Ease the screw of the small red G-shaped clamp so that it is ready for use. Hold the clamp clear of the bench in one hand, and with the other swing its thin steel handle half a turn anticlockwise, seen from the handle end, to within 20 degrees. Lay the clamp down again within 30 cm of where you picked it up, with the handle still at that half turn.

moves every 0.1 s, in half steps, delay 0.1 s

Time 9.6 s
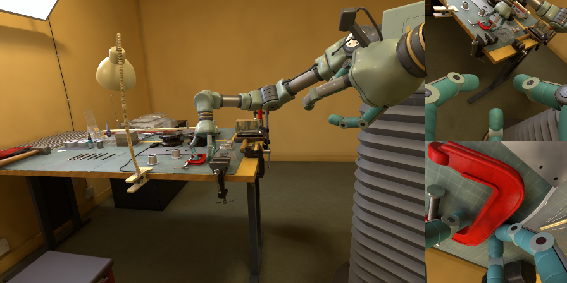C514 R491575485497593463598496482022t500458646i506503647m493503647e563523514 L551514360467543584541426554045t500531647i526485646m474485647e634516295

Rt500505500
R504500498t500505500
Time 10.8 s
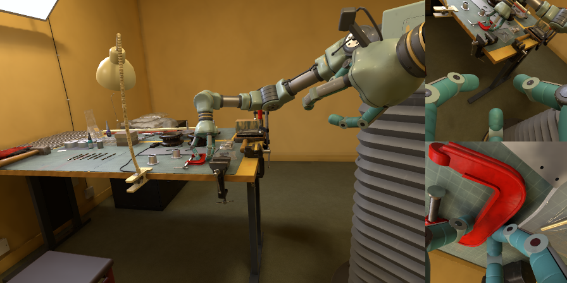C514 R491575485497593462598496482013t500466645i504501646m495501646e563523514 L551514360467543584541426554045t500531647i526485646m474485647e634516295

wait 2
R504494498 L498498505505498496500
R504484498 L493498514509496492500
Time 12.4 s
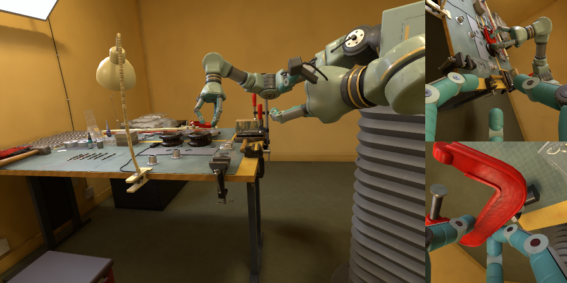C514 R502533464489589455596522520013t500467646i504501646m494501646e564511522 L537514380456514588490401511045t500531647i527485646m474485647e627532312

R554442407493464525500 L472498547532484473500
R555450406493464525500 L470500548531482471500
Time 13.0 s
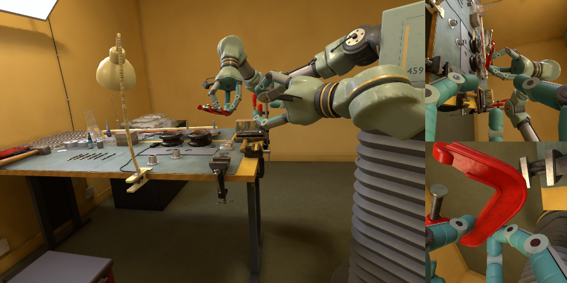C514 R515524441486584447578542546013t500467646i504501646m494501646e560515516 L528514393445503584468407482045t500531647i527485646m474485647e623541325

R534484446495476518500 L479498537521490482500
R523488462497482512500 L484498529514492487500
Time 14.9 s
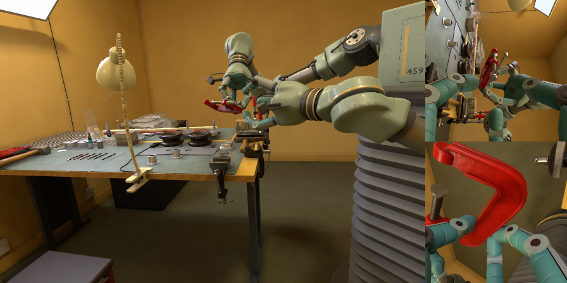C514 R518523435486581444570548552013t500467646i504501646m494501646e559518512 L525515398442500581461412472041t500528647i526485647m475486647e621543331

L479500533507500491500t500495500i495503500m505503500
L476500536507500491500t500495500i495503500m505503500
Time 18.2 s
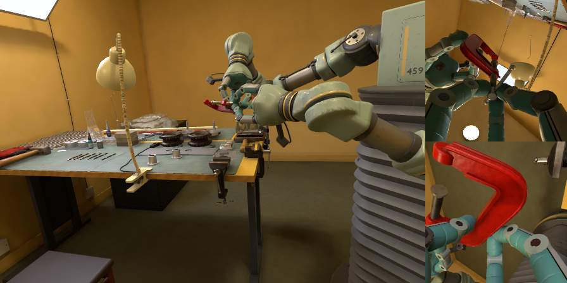C514 R518523435486582444570548552013t500467646i504501646m494501646e559518512 L517516406442500581464590474005t500508646i514493647m493496646e615545351

L504500500578500392500
L504500500577498395500
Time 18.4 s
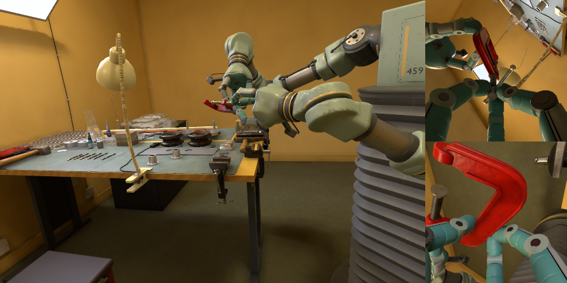C514 R518523435486581444570548552013t500467646i504501646m494501646e559518512 L517516406442500581494600496005t500508646i514493647m493496646e615546354

L504500500571500402500e499502518
L504500500562500412500
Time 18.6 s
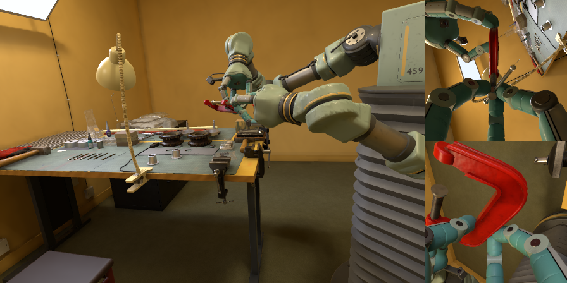C514 R518523435486581444570548552013t500467646i504501646m494501646e559518512 L517516406442500581517598512005t500508646i514493647m493496646e615547357

R504494498 L504498500549500431500
L504496500537500449500
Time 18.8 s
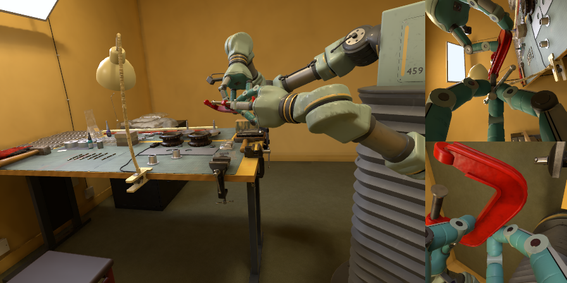C514 R518523435486581444570548552013t500467646i504501646m494501646e559518512 L517517406442500581538588527005t500508646i514493647m493496646e615547357

L504496500520500472500
L504496500510500487500
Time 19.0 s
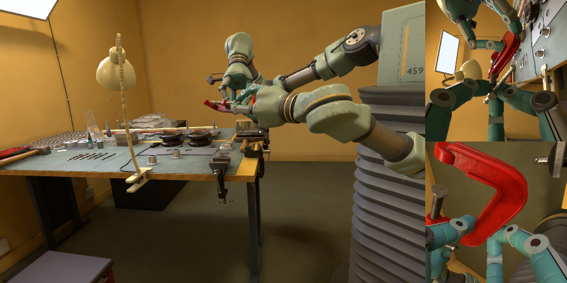C514 R518522435486581444570548552013t500467646i504501646m494501646e559518512 L517517406442500581549580535005t500508646i514493647m493496646e615547358

hold
hold
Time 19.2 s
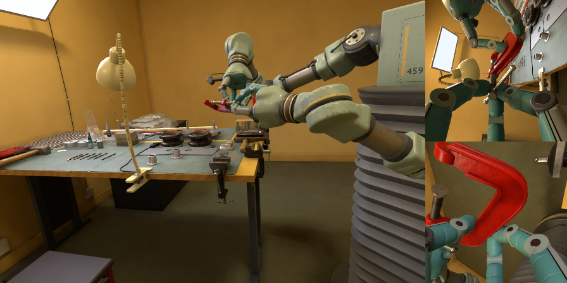C514 R518523435486581444570548552013t500467646i504501646m494501646e559518512 L517517406442500581549580535005t500508646i514492647m493496646e616547359

hold
L504498498t500496498i492503496m506502497
L506498498t500499500i499500500m501500500
L507498495t500502500i501499500m499499500
L508496494t500503500i502499500m498499500
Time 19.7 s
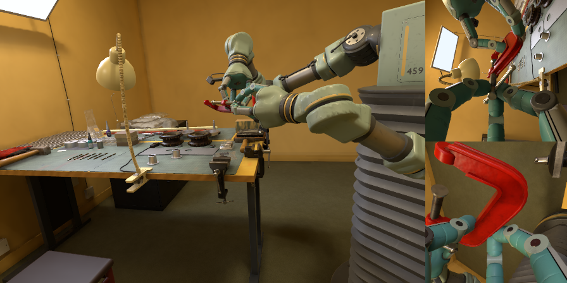C514 R518522435486581444570548552013t500467646i504501646m494501646e559518512 L518517406442500581549580535008t500509647i515492648m492495647e616547358

L512496488t500504499i503498499m497498499
L521494478t500510500i506496499m492495500
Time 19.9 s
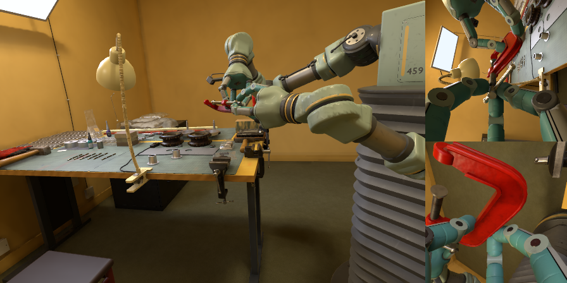C514 R518523435486581444570548552013t500467646i504501646m494501646e559518512 L518517406442500581549580535010t500511647i516491647m491495647e616548358

L534492463t500517500i512493499m485491500
R503494501 L548488451t500523500i518489500m479488500
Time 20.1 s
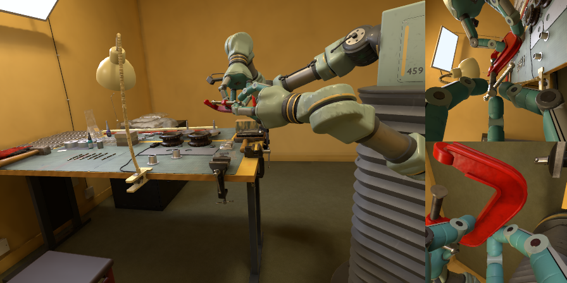C514 R518523435486581444570548552013t500467646i504501646m494501646e559518512 L519517404442500581549580535019t500516646i519489647m488493646e617549356

R498496510501504497500 L559482444t500525500i522487500m476486500
R491498524501510493500 L565478444t500521500i518489500m480488500
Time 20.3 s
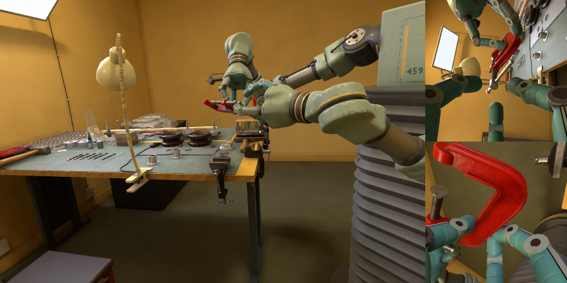C514 R518523435486582444570548552013t500467646i504501646m494501646e559518512 L525516398441500581549580535054t500535647i533481647m472483646e620551353

R480502545503520488500 L565476448i509495500
R469508565504528483500 L559478455
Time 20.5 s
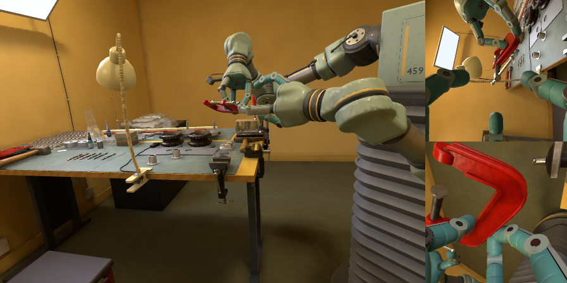C514 R516523438487582445574545549013t500467646i504501646m494501646e559517514 L530514394441500581549580535077t500546647i542476647m461477647e623552349

R459514583504534479500 L546482465m497499500
R454520590505536476500e516484528 L535486474
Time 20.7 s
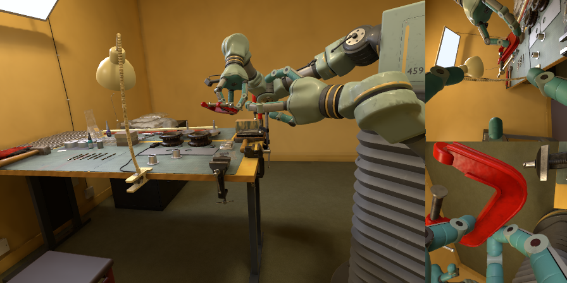C514 R514524443486584447579541545013t500467646i504501646m494501646e561515517 L533513391441500581549580535079t500547647i542476647m460476646e626553346

R452528595505538476500e515486524
R450536596505538476500e512488519
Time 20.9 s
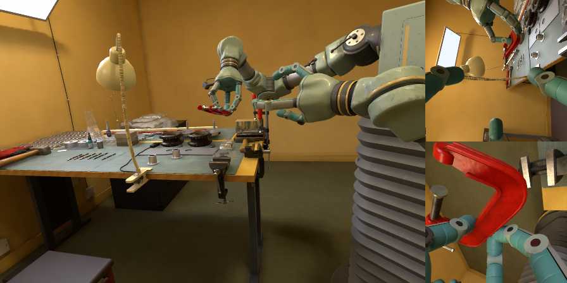C514 R508527453488586450588532534013t500467646i504501646m494501646e562514519 L536512389442500581549580535080t500548647i542476647m459476646e627554344

R452544595505538476500e512490517
R453552594507538475500e507492510 L504498498
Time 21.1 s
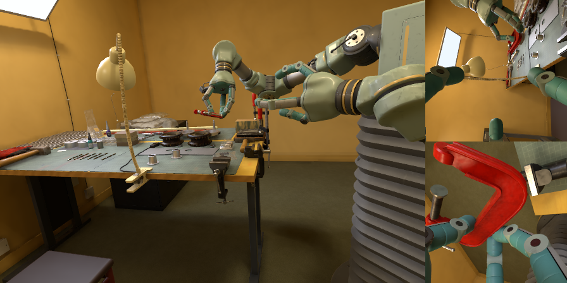C514 R504531461489587452594525524013t500467646i504501646m494501646e564513521 L536512388442500581549580535080t500548647i542476647m459476646e627554344

R456564589508538477500
R458574584508538477500
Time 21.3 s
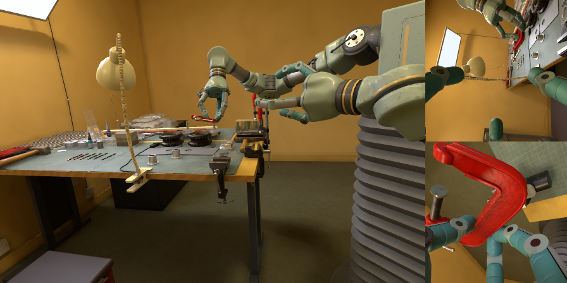C514 R501535467490588454597519516013t500467646i504501646m494501646e564512522 L536512389442500581549580535080t500548647i542476647m459476646e627554344

R463584575506536478500
R468594566506536478500 L504496498
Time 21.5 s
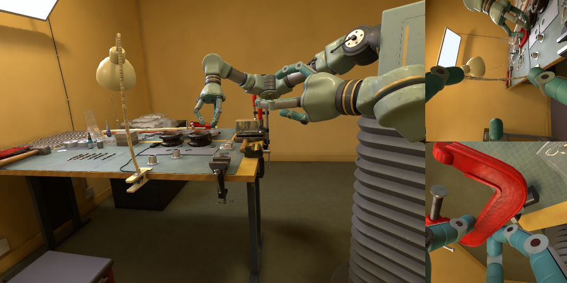C514 R497542474492590457599512506013t500467646i504501646m494501646e564513521 L536512388442500581549580535080t500548647i542476647m459476646e627554344

R474602555506534478500
R479604542507532480500
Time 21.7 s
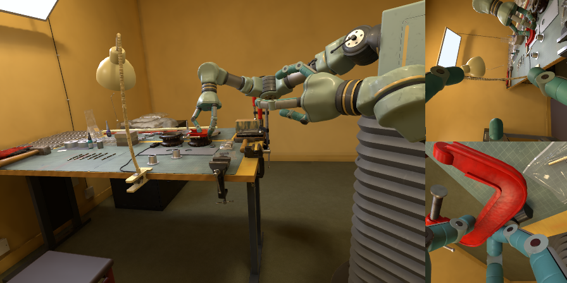C514 R493553481495591460600503493013t500467646i504501646m494501646e564515520 L536512388442500581549580535080t500548647i542476647m459476646e627554344

R488592527505522487500e488538466
R494578516504514494500
